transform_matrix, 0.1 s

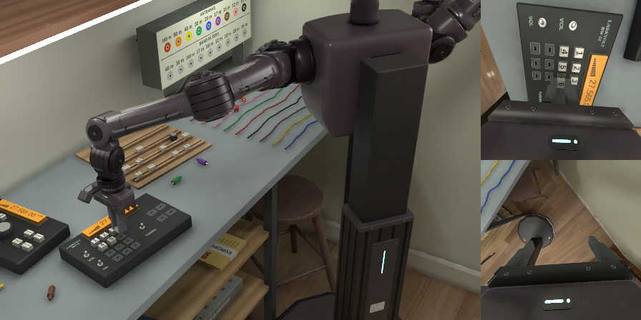R 325 -393 329, 0 0 -100, 0 -100 0, 110. L 19 679 80, 0 0 -100, 84 54 0, 15. Base. Camera -1244 736 1038, 81 -25 -53, -31 -95 -3
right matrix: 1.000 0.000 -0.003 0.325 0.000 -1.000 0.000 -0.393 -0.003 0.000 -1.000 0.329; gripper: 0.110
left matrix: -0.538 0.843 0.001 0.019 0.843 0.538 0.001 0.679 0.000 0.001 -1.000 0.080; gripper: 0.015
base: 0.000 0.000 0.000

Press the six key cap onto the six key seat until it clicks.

right matrix: 1.000 0.000 -0.002 0.325 0.000 -1.000 0.001 -0.393 -0.002 -0.001 -1.000 0.329
left matrix: -0.538 0.843 0.002 0.021 0.843 0.538 0.000 0.679 -0.001 0.001 -1.000 0.076; gripper: 0.000
